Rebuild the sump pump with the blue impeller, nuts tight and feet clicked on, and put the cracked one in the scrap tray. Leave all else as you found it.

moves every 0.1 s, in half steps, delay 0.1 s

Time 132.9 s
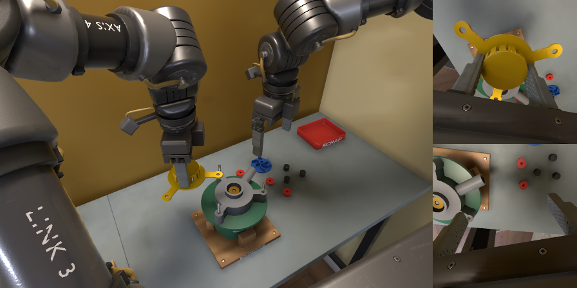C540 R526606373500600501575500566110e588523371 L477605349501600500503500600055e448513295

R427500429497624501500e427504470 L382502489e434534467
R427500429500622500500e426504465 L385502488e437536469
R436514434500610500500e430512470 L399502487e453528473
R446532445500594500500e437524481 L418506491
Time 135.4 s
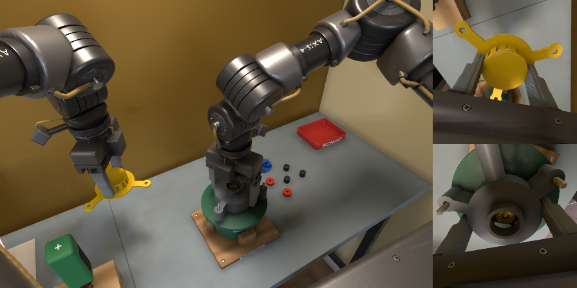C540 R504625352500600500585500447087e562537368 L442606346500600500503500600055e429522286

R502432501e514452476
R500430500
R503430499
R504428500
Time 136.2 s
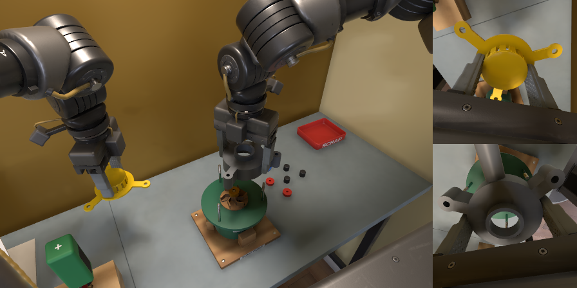C540 R512601354500600500585501447087e573519360 L442606346501600500503500600055e429522286

R617498529
R617500529
R616500526
R616500526e612500517
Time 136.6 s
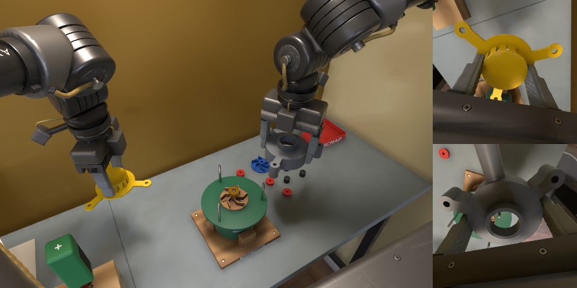C540 R535601360499600500585501447087e594518368 L442606346500600500503500600055e429522286

R616500526e612502508
R617502529e614508505
R607520526e600522510
R591550522e579538519
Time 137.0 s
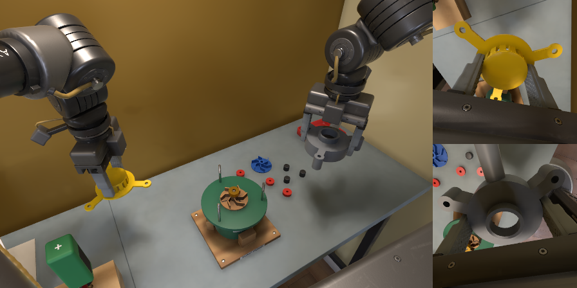C540 R558601365499600500585501447087e617519371 L442606346500600500503500600055e429522286

R565582516e544552532
R532604509e506562542
R509612505501502498500e476566546
R500616500e464572548
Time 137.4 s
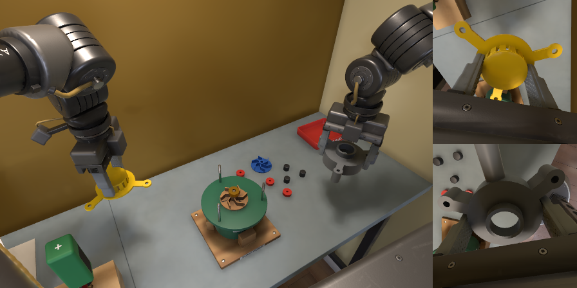C540 R569618368500600500585500447087e628528377 L442606346500600500503500600055e429522286

R498618499e462578547
R501618498e464582544
R501610498
R500596500e477586533
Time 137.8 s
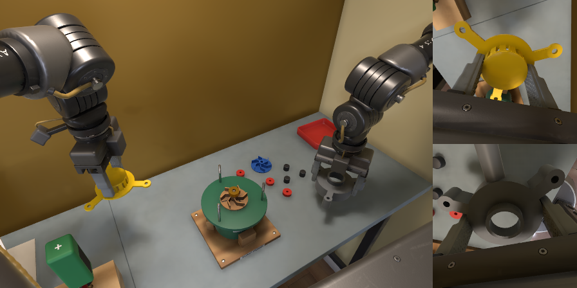C540 R569642367500600500585500447087e621543386 L442606346500600500503500600055e429522286

R500574500
R500552500
R500530500
R498512499
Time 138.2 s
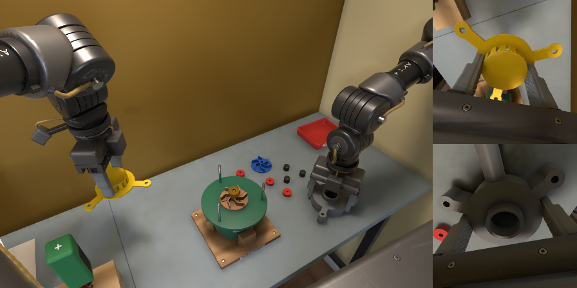C540 R569656368500600500585500447087e617557391 L442606346500600500503500600055e429522286

hold
R500502500
hold
R500500500
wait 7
R500498500500500500517
R500500500
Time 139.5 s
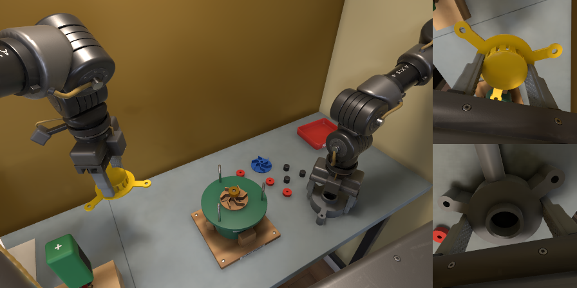C540 R569656367500600500585500447087e617559392 L442606346500600500503500600055e429522286

hold
hold
hold
R501478498500502500500
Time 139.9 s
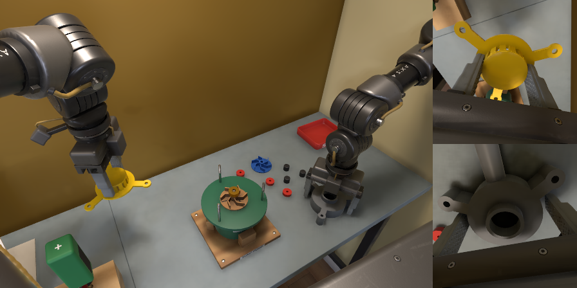C540 R569656368500600500585500447104e617559392 L442606346500600500503500600055e429522286

R501442498500506500500
R500408500500514500500
R500390500500524500500
R500382500500532500500e534408460
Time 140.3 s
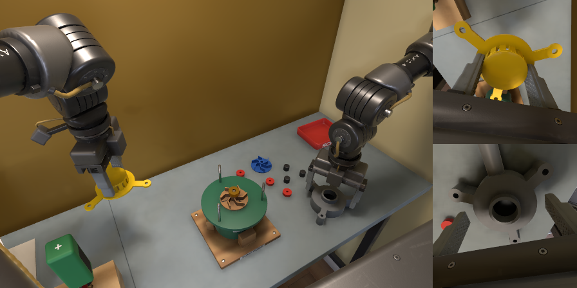C540 R569647367500600500582500443104e619551389 L442606346500600500503500600055e429522286

R501380498500534500500e537408454
R497378498498538499500e530414450
R489382496498540499500
R464394491500548500500
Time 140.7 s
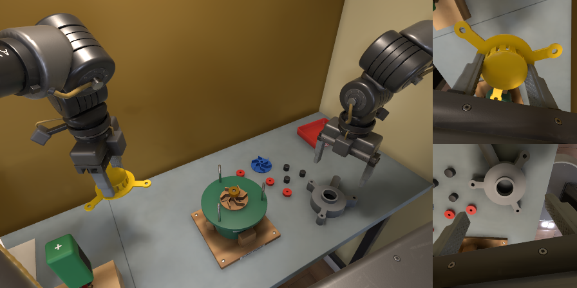C540 R569623367500600500567500426104e626534381 L442606346500600500503500600055e429522286

R435414484500554500500
R407442477498560499500
R390468475498560499500e394470484
R384490474500558500500e383484487
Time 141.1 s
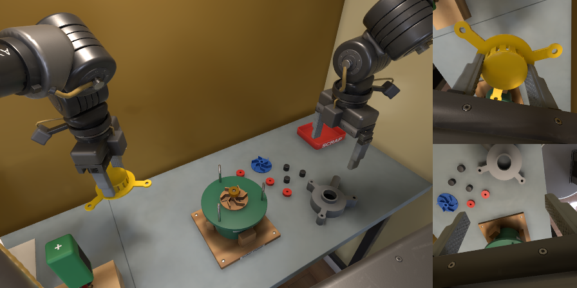C540 R558605365500600500536500407104e618522374 L442606346500600500503500600055e429522286

R381498472500558500500e380494485
R383502471500558500500e382502482
R383502471499558502500e386506475
R381500472501558503500
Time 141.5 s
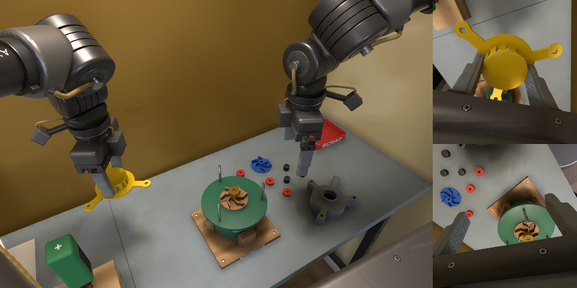C540 R535604359501600500497500400104e595520371 L442606346500600500503500600055e429522286

R381500472501558503500
R393500474502552501500
R413500479500542500500
R443500486500528500500
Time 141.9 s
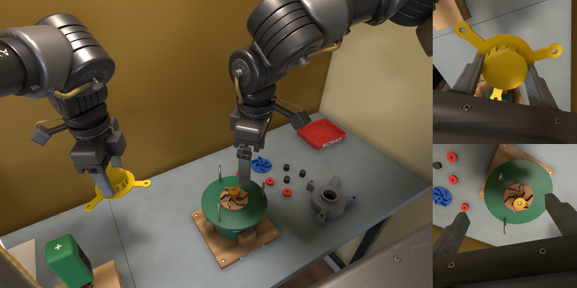C540 R512604354500600500460500408104e573523364 L442606346500600500503500600055e429522286

R473500494
hold
R502500501501500503500
hold
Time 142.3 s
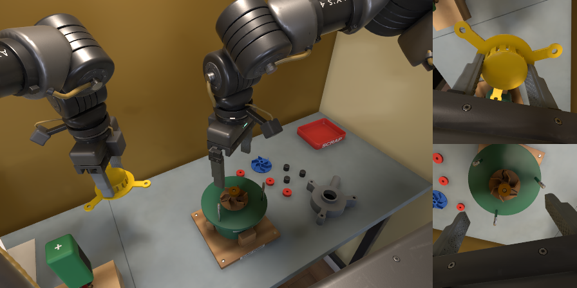C540 R504604352501600500449500414104e566524361 L442606346500600500503500600055e429522286

hold
R500510500500500500460
R500520500500500500460
R502528501500500500460
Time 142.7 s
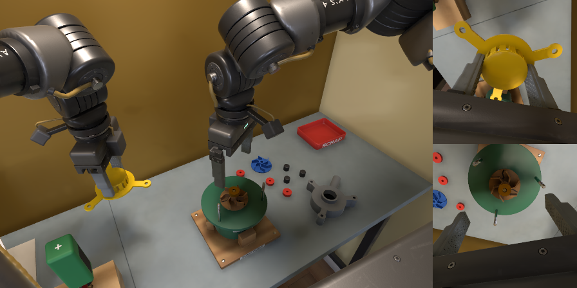C540 R504604352500600500448500414104e566525361 L442606346500600500503500600055e429522286

R502528501500500500460
R502528501500500500461
R501528498
R501530498e494512506
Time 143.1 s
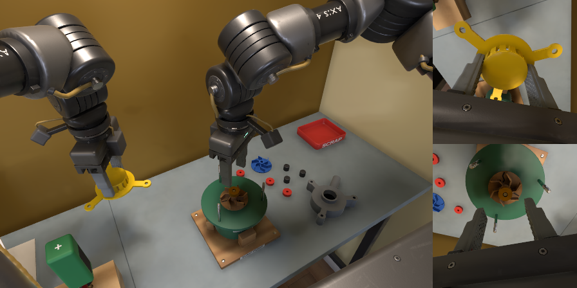C540 R504610353500600500448500414046e565528364 L442606346500600500503500600055e429522286

R500534500
R500540500
R500544500
R500546500
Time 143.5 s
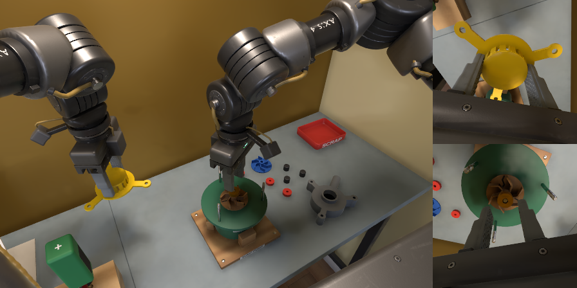C540 R504617352500600500448500414036e564532365 L442606346500600500503500600055e429522286

R500542500
R501526498
R500510500
hold
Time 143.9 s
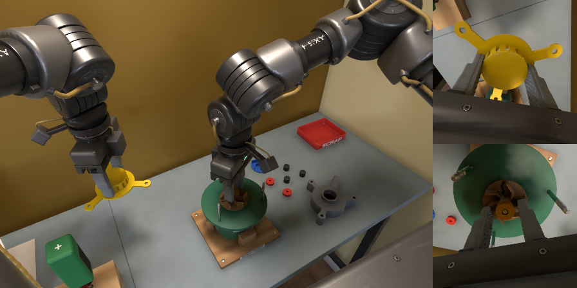C540 R504625352500600500448500414036e562537368 L442606346500600500503500600055e429522286

hold
hold
R501500498500500500465
hold
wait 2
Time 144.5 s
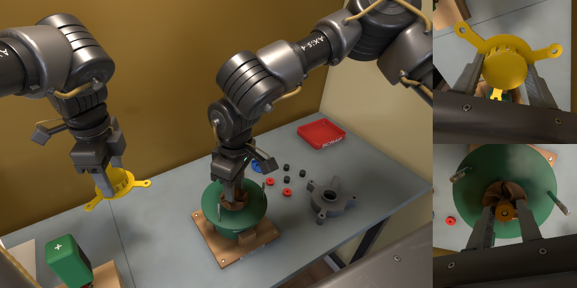C540 R504625352500600500448500414025e562537368 L442606346500600500503500600055e429522286

hold
hold
R500500500500474500500
R500500500500428500500e501482489
R500498500500388500500
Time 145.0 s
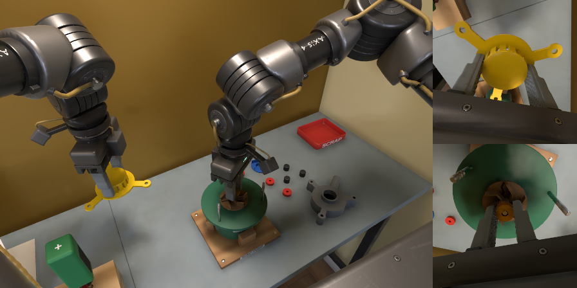C540 R504625352500600500452500412023e562537368 L442606346500600500503500600055e429522286

R500498500500372500500
R500498500500372500500e502474480
R500498500500372500500
R500498500500372500500
